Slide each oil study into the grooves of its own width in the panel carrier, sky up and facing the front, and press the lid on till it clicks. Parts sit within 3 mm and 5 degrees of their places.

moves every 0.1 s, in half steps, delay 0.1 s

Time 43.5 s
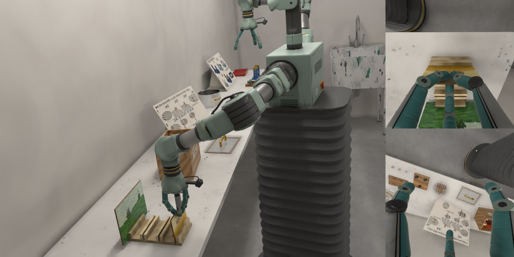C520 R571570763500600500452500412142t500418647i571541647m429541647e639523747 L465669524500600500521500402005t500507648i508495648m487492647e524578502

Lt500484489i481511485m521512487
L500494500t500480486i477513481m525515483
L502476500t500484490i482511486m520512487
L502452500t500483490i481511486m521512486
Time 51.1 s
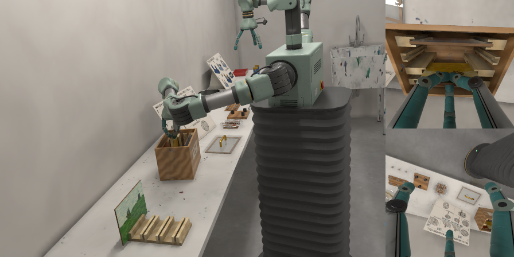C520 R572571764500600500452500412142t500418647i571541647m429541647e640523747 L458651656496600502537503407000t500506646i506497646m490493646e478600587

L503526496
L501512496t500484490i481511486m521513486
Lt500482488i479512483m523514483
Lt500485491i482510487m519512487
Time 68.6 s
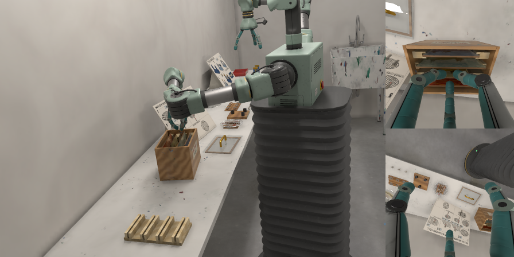C520 R572570764500600500452500412142t500418647i571541647m429541647e640523747 L469637658498600501535502406024t500520646i517490646m483490646e476591588

L584496591498510498500i512493500
L598496607500512498500
L603496612500512498500t500502500
L607498614500512500500
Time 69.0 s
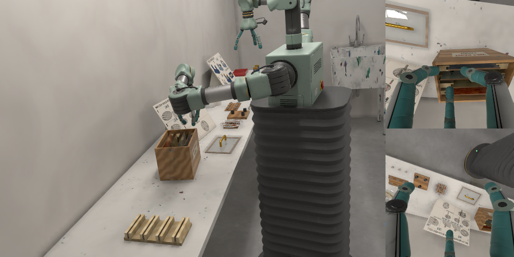C520 R572571764500600500452500412142t500418647i571541647m429541647e640523747 L482637673499600500529500404049t500533646i528484646m472484646e478591601

L607498612500512500500
L607498612500512498500
L605500612500514498500
L601514610500514498500
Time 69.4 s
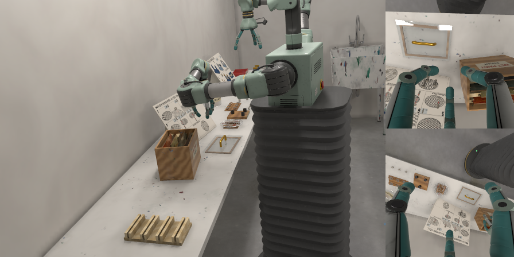C520 R572571764500600500452500412142t500418647i571541647m429541647e640523747 L501637693499600499522499403050t500533647i529483646m472484646e486591623

L596532603502514498500
L577564580502510498500
L555590554502506500500e563568553
L529610526
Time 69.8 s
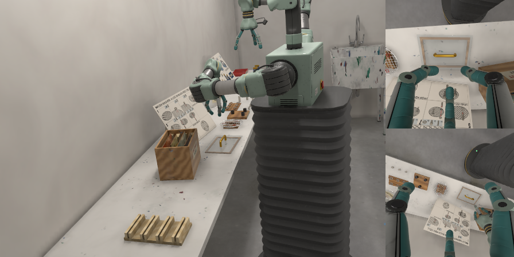C520 R572571764500600500452500412142t500418647i571541647m429541647e639523747 L517647712500600499515499401050t500533647i529483646m472484646e501597644

L513614508
L502600498
L503576496
L503544496
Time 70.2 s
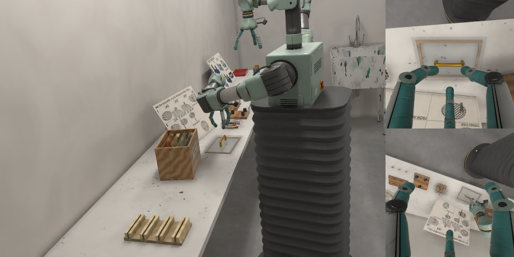C520 R571570764500600500452500412142t500418647i571541647m429541647e639523747 L518666713500600499515499401050t500533647i529483646m472484646e506609644

hold
hold
hold
hold
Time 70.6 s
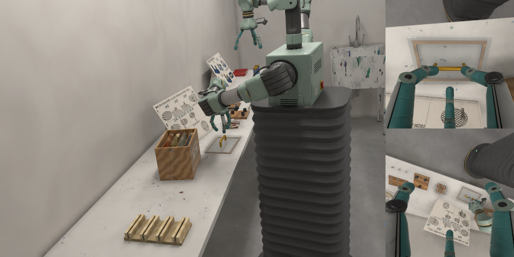C520 R572571764500600500452500412142t500418647i571541647m429541647e640523747 L519668713500600500514500401050t500533647i529483646m472484646e506611644

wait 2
L500518498t500495500i496502500m504502500
L500538500
L500558500t500495500i496502500m504502500
L500562500t500495500i496502500m504502500
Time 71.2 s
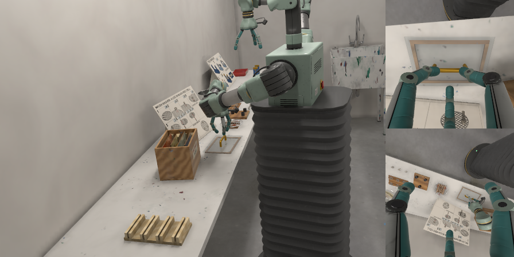C520 R572571764500600500452500412142t500418647i571541647m429541647e639523747 L519674714500600500514500401042t500528646i525485646m475486646e508614644

L500558498t500495500i496502500m504502500
L500548498t500495500i496502500m504502500
L500532498t500495500i496503500m504502500
L501518496t500495500i496503500m504502500
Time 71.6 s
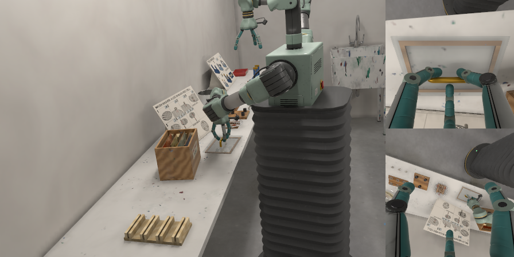C520 R572571764500600500452500412142t500418647i571541647m429541647e639523747 L518683714500600499514499401032t500523646i521487646m479488646e511619644

L501506496t500495500i496503500m504502500
Lt500495500i496502500m504502500
Lt500495500i496502500m504503500
Lt500495500i496502500m504503500
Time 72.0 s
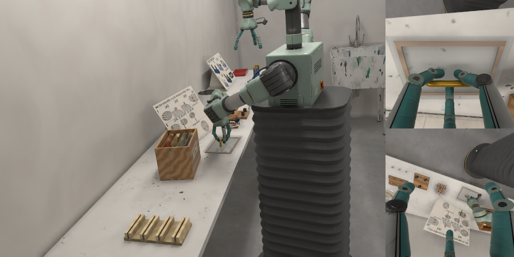C520 R572571764500600500452500412142t500418647i571541647m429541647e639523747 L518684714500600500514500401021t500516647i517490646m484490647e511620644

Lt500495500i496502500m504503500
Lt500495500i496502500m504502500
Lt500494500i496502500m504502500
Lt500494499i496503500m504502500
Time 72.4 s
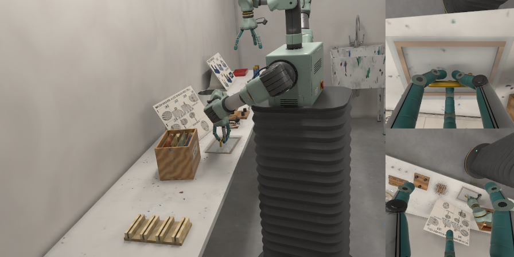C520 R572571764500600500452500412142t500418647i571541647m429541647e639523747 L518684714500600500514500401011t500512647i512493647m488493647e511620643

Lt500494499i496503500m504503500
Lt500494499i496503500m505503500
Li495503500m505503500
Li495502500m505503500
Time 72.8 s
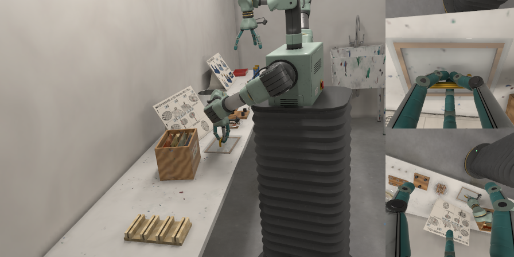C520 R572571764500600500452500412142t500418647i571541647m429541647e639523747 L518684714500600500514500401001t500507647i508495647m492496647e511620643

Lt500495497i495502497m505503497
Lt500489494i489506492m512507492
L502494498t500487493i486508490m514508490
L502478498i487508492
L502454498
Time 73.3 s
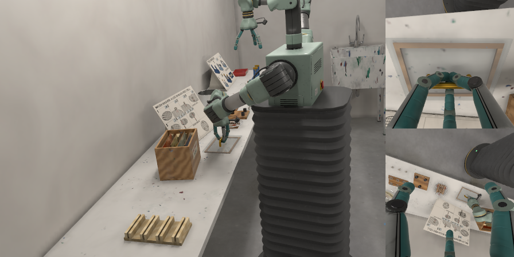C520 R572571764500600500452500412142t500418647i571541647m429541647e639523747 L518684714500600500514500401000t500506647i506496646m494496647e511620644

L501428496t500487493i485509490m516510489
L501406496t500485491i482511487m519512486
L501392496t500483490i480512485m521513484
L501380496t500481488i478514482m523514481
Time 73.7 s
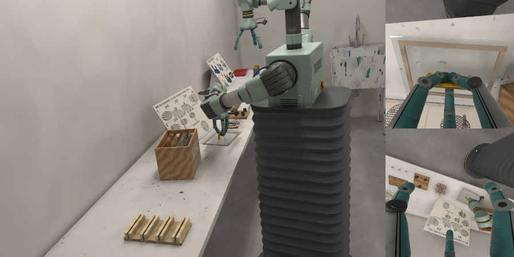C520 R572571764500600500452500412142t500418647i571541647m429541647e640523747 L518673714500600500514500401000t500505646i506496646m494496647e508615644

L501374496t500479486i476515480m526516479
L501372496t500478485i475515478m527516477
L503376496i475515479
L503382494
